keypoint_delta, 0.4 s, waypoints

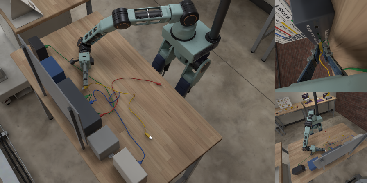R -253 1397 926, 12 8 -99, -3 100 8, 12. Base. Camera 1451, 2 85 53, 100 -3 0

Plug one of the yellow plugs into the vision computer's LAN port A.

R489505491496508500497484498 B500500500
